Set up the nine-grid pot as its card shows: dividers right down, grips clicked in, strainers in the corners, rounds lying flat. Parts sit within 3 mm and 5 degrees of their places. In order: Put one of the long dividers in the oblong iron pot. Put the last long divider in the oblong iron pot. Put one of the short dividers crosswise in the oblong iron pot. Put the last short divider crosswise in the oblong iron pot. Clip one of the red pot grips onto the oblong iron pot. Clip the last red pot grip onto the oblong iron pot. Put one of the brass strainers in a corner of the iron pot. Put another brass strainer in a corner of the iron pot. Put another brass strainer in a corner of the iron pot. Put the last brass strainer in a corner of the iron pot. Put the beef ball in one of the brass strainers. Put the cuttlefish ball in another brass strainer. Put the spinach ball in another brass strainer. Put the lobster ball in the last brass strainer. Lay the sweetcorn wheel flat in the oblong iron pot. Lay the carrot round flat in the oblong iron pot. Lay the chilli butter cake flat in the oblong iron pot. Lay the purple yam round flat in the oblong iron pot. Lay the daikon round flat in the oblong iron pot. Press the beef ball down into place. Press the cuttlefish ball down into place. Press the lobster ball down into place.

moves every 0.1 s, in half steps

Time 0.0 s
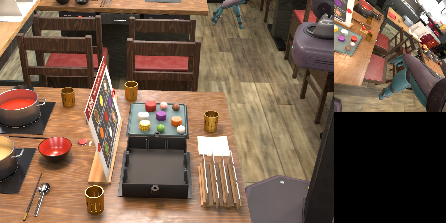C532 R570678722500600500404500529096t515488623i521606624m504606625r487607622l472604602e619552675

R503498500
hold
Ri501500500r500489501l500498501
Ri502500500m501500500r500458494l502476507
Rm502500500r502436467l506446496
R501500499m502500500r503448447l507438468
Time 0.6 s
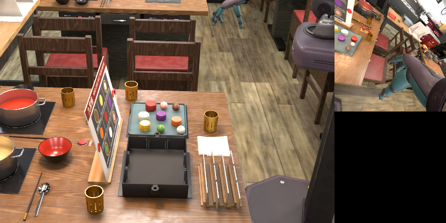C532 R571678722500600500404500529096t515488623i523605624m505606625r488565615l474579609e619552675

Ri501500500r502476454l504461454
Rr501496475l501488464
Rr500500493l500500483
Rt500501500i500499500m500499500r500500496l501500495
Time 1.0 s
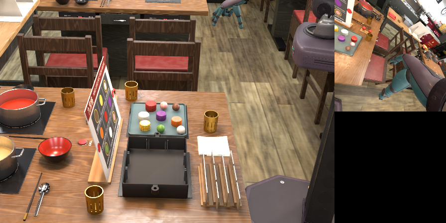C532 R570678722500600500404500529096t515488623i524605624m506606625r490540568l478539563e619552675

R499496487t500504501i500497501m500498500l501500497
R493490471t500501500i500498501m500499500r500500499
R484488440501500501500t500511501i500485501m500488500
R473488406501500504500t500514501i500487500m500488500
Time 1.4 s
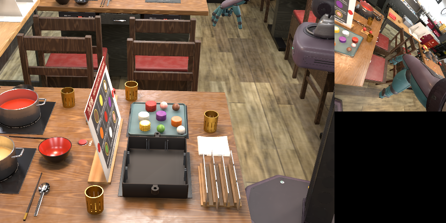C532 R570677719500600500404500529096t515490624i524603625m506605625r490540566l479539560e620551673

R464492379503500506500t500514501m500488500
R462494365501500507500t500512500i500491499m500488500
R461496358501500507500t500512500i500488500m500488500
R463500356501500507500t500513500i500487500m500488500
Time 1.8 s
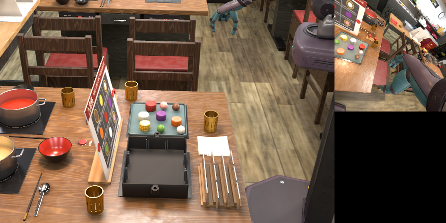C532 R563676698496600501404496529060t515509625i523584625m506586625r490540566l479539560e623548663

R461500358501500507500t500511500i500488500m500488500
R461502360501500507500t500509500i500488500m500488500
R460504362502500509500t500509500i500488500m500488500
R461510360502500509500t500510500i500488500m500488500e481520374
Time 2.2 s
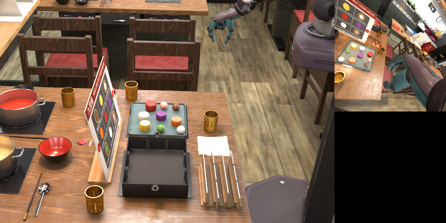C532 R557676678493600502404493528036t515520625i524571625m506573625r490540566l479539560e622549649

R461524363502500509500t500511500i500495500m500489500
R462542368502500509500t500505500i500495500m500494500
R467568385t500505500m500496500
R472590409t500503499m500498499l500500499
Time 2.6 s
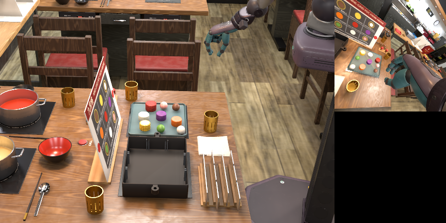C532 R550682653488599504405488528016t515530625i524561625m506561626r490540566l479539560e616555627

R484596440t501513496i499494498m500493497r500501498l500500498
R492584467t500502500i500499500m501500500r500501500l500500499
R498560486i500501501m500501501r500500501
Ri501503501r500500501
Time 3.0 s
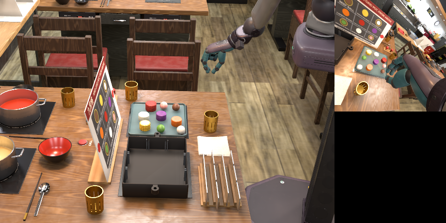C532 R547696646488599504405487528008t515536624i523559625m506559625r490541566l478539559e605567615

hold
R503504500t500499500
R503500500
hold
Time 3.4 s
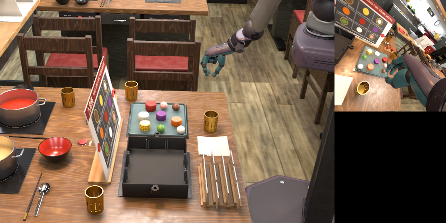C532 R547698645488599504405487528011t515533624i524560625m506560625r490541566l478539559e603569615

hold
hold
R504496502
hold
hold
R503498503
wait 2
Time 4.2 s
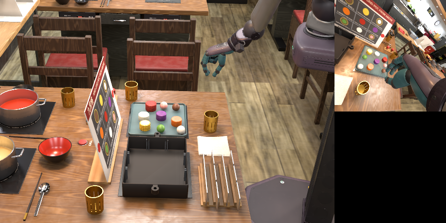C532 R547698645488599504405487528011t515533624i524560625m506560625r490541566l478539559e603569615

hold
hold
B500506504
B499517511
B498529519
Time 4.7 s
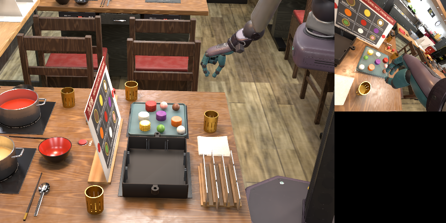C532 R547698644488599503405487528011t515533624i524560625m506560625r490541566l478539559e603569611

B497539526
B496548532
B495555537
B495559540
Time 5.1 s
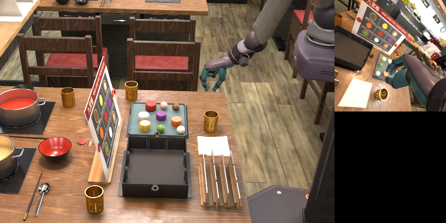C532 R544698611487599502403487518011t515533624i524560625m506560625r490541566l478539559e603569586

B495560541
B495558539
B495554537
B496549533
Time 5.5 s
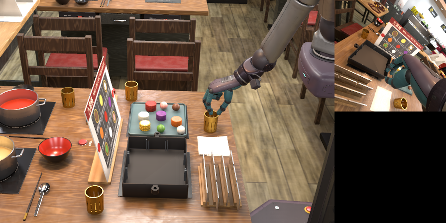C532 R545698576487599501401487508011t515533624i524560625m506560625r490541566l478539559e607569555

B497541528
B498531521
B499519513
R503498506 B500508506
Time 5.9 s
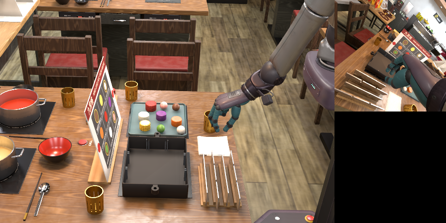C532 R548698550487599500401487500011t515533624i524560625m506560625r490541566l478539559e610569538

hold
hold
hold
hold
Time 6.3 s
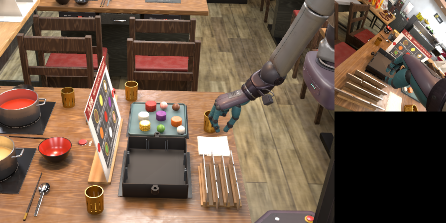C532 R548698551487599500401487500011t515533624i524560625m506560625r490541566l478539559e610569537

hold
hold
hold
hold
R501506501e501508499
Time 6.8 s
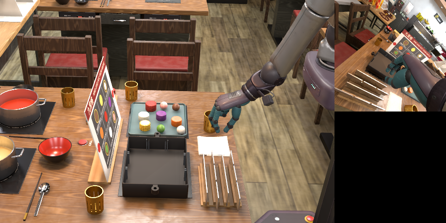C532 R548698550487599500401487500011t515533624i524560625m506560625r490541566l478539559e610569537

R501518501e501520499
R501534501e501534499
R503548503e499548499
R503560503e495562494
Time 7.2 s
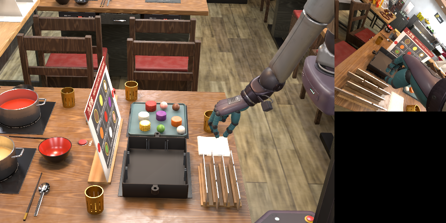C532 R548704550487599500401487500011t515533624i524560625m506560625r490541566l478539559e610573537

R503564503e495564494
R501564501e495564494
R501560501e497560497
R501556501e499558499
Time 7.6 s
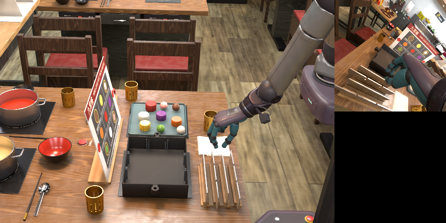C532 R548714550487599500401487500011t515533624i524560625m506560625r490541566l478539559e609584536

R503554503e500556500
R503554503e501556499
R503554503e503556500
R501554501e503556500
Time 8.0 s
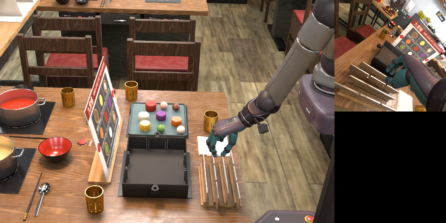C532 R548723550487599500401487500011t515533624i524560625m506560625r490541566l478539559e609593536

R501556501e501556499
R501554501e501556499
R501554501e501554499
R501546501e505548503
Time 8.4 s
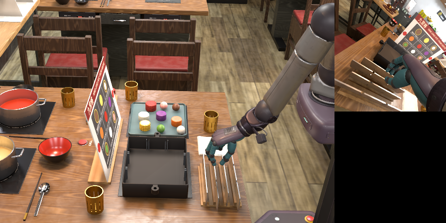C532 R548731550487599500401487500011t515533624i524560625m506560625r490541566l478539559e609602536

R501534501e511538506
R503520503e510522505
hold
hold
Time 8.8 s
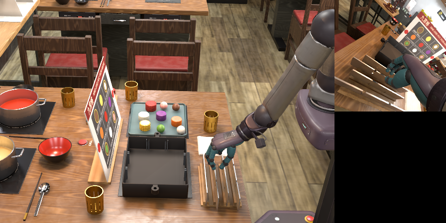C532 R548736550487599500401487500011t515533624i524560625m506560625r490541566l478539559e611606537

hold
hold
R496510504
R493520507500502500500
R493532507
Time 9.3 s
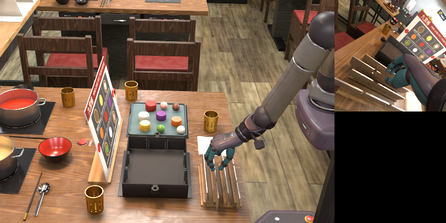C532 R547738551487599500401487500011t515533624i524560625m506560625r490541566l478539559e609608537

R497538505
R500536503
R501530501
R501520501
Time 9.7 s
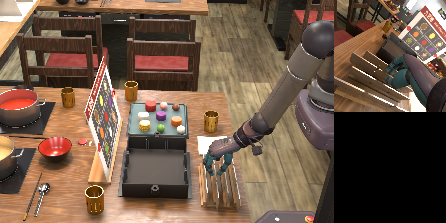C532 R547743551487599500401487501011t515533624i524560625m506560625r490541566l478539559e605613534

hold
hold
Rt500505500i500495500m500495500
hold
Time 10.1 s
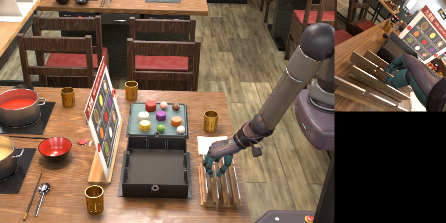C532 R547744551487599500401487501007t515535625i524558626m506558626r490541566l478539559e604614533

Rt500505500i500495500m500495500
Rt500505500i500494500m500494500
Rt500505500i500495500
Rt500503499i499499499m500499499
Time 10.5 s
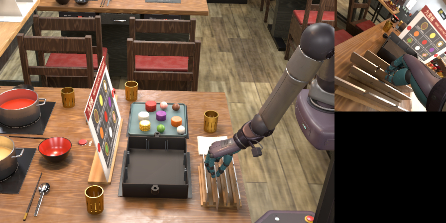C532 R547744551487599500401487501000t515538625i525554626m506553626r490541566l478539559e604614533

Rt501509496i498498498m500497497r500500498l501500499
Rt502514494i498495497m500495496r500500497l501500497
R500496503t502514494m500493496
R500478503t501513495i499493497r500500497
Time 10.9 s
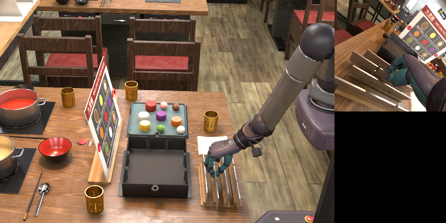C532 R547744551487599500401487501000t515540624i524554625m507554625r490540563l479539556e604614533

R500458503r500500497l501500498
R497436503l501501498
R490420507i498494498r500500497l500500498
R474418510l500500498
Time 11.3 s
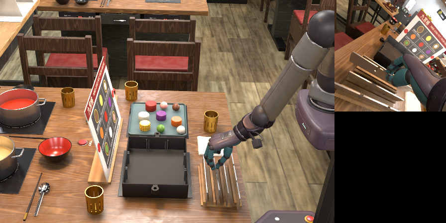C532 R546736551487599500401487501000t515540624i524554625m507554625r490540561l479540554e608607538

R460424515
R439436519501500501500r500501497l500501498
R422446524503500500500
R402458529504500502500
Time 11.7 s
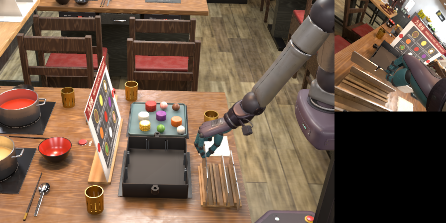C532 R535725554487599501401487500000t515540624i523554625m507554625r490541557l479540552e611600546

R385468533506500500500
R375480537506500500500r499501499l500501499
R369488539506500500500
R367494541507500502500
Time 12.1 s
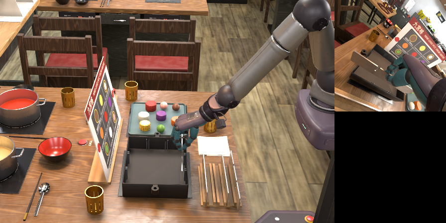C532 R515722559488599504401488500000t515540624i523554625m507554625r490542556l478541551e601602552

R369494539507500502500r500502499
R373498538
R383500535504500502500
R406504530
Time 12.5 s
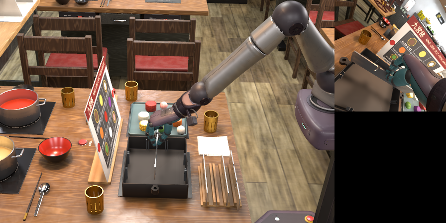C532 R497723564487599507401487500000t515540624i523554625m507554625r490543556l478542551e589608558

R434506522
R463504512
hold
hold
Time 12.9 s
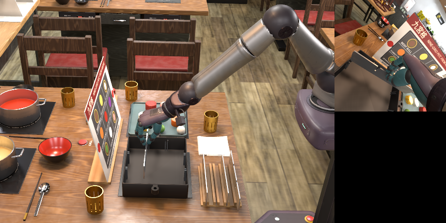C532 R488724567487599508401487499000t515540624i523554625m507554625r490543556l478542551e583612561

hold
hold
R501502501500498500500
R501508501499496499500
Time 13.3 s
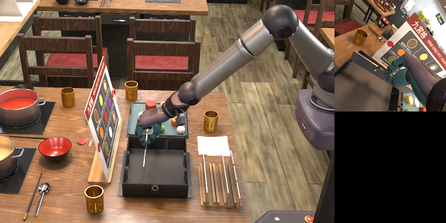C532 R488724566487599508401487499000t515540624i523554625m507554625r490543556l478542551e583612561

R501516501
R503520503
R504522502
R504522502
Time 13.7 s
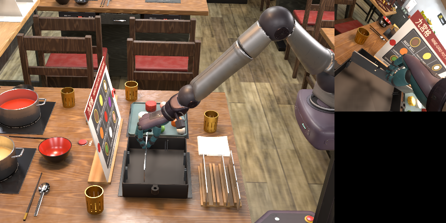C532 R488728567488599507401488498000t515540624i523554625m507554625r490543556l478542551e581614562

R503522500497500500500
R501520499496500501500
R501518501493500501500
R503518503490500501500
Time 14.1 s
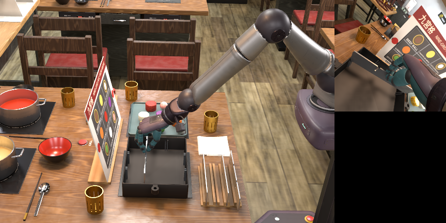C532 R488732566487599505401487498000t515540624i523554625m507554625r490543556l478542551e579616563

R503518506489500499500
R503518506490500501500
R501512504i500495498m499492496
R501506501496500501500
